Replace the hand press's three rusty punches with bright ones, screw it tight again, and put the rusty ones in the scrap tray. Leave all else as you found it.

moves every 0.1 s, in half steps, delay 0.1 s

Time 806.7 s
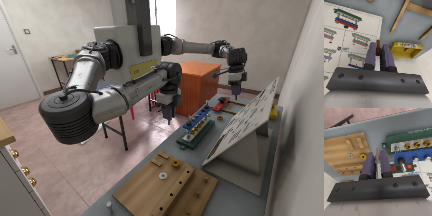C527 R508580386500600500561500580014e452543328 L597579435516598489556500583013e597537521

R588478557500500500500 L600510521494496492500
R588478555 L599508518494496492500
R591480553e596482551 L601508517496498491500e498498508
R589492551 L601510517496498491500e499498502
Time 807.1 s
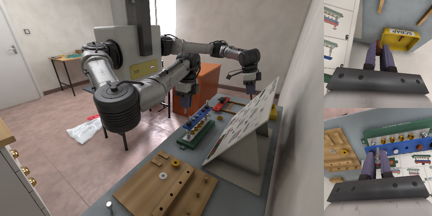C527 R527575399499600500561501579014e476542337 L619581439521597485554501584013e596537527

R580510546 L597516516494496492500e502500494
R552532530 L583538514494496492500
R519544512 L566558511496498493500
R502532501 L537562502
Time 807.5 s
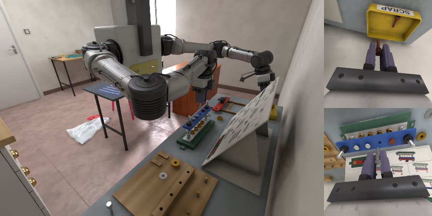C527 R544577409499600500561501579014e491542347 L640586443527595483552500585013e596538526

L513550498
L503526497
hold
hold
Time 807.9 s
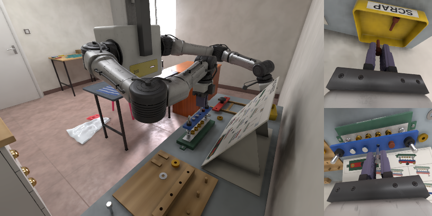C527 R544581409500600500561500579014e491544348 L646596444529594482552500585013e596542525

hold
hold
L500500500
R500506500 L503514503
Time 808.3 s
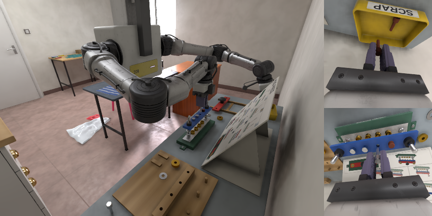C527 R544581409500600500561500580014e491544348 L645596444529594482552500585013e596542524

R498514499 L507536506500498500500
R498520499 L506550508500496500500
R500518500 L506550508498494499500
R500510500 L506538508500496500510
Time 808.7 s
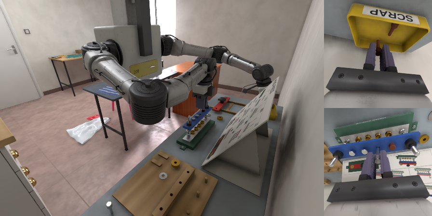C527 R544584409500600500561500580014e491545348 L647603445529594483551500586013e595545524

R500504500
L502502501
hold
hold
